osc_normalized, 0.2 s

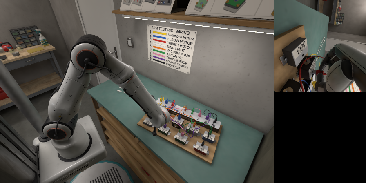R 590 20 81, 77 34 -54, -40 91 1, 0, tips 22 51 154, 25 82 157, 9 64 89, -15 61 79, -31 59 72. Base. Camera 162 -526 731, 39 70 -60, 85 -53 -7

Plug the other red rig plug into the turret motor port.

[0.002, 0.003, 0.006, 0.000, 0.000, 0.000, 1.00, 0.000, 0.000, 0.000, 0.000, 0.000, 0.000, 0.000, 0.000, 0.000, 0.000, 0.000, 0.000, 0.000, 0.000, 0.000, 0.000, 0.000, 0.000]
